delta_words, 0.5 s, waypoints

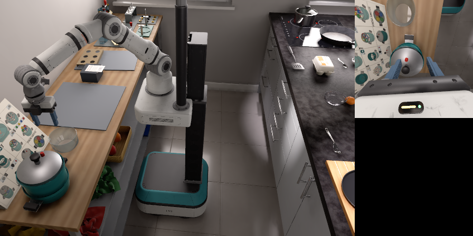R -537 794 887, 0 100 1, 100 0 -2, 64. Base. Camera 1106, -1 66 75, 100 1 0

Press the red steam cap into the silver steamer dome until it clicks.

R right 1 down 1 near 1 tipaway 0 B500500500
